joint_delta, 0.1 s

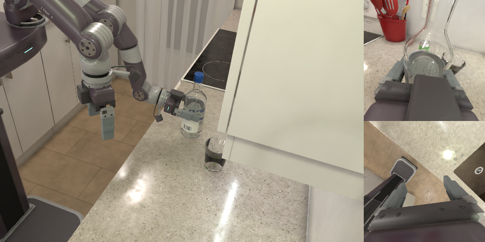R joints -7 45 -3 88 0 50 137, 534 -126 322, -1 0 -100, 77 -64 -1, 94. L joints 9 84 21 58 0 -63 -1, 691 286 137, 97 15 -19, 15 -99 -1, 84. Torso joints 981. Camera 905 -688 857, -21 76 -62, 94 34 9

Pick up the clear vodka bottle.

R501499501502500498499500 L475482520523495470497490
